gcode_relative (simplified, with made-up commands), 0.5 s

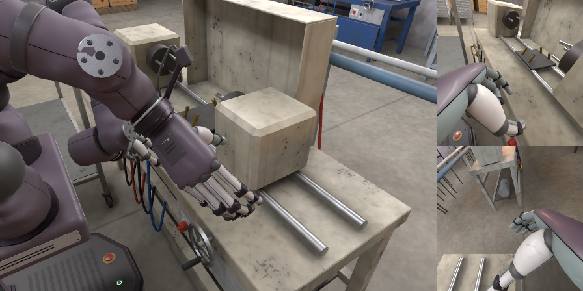R 418 -467 972, 73 4 -68, -19 -95 -25, 114, tips 15 -24 137, 21 109 141, 4 109 141, -13 110 136, -28 111 118. L 420 -87 755, 68 -12 -72, -15 -99 3, 35, tips 15 -7 140, 15 -77 141, 7 -35 80, -9 -32 70, -22 -32 63. Camera 176 -791 1301, 44 69 -57, 84 -54 0

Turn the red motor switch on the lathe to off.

T2 G91 G1 X-12.8 Y-9.3 Z-116.5 A-2.1 B4.0 C9.7 S34.8
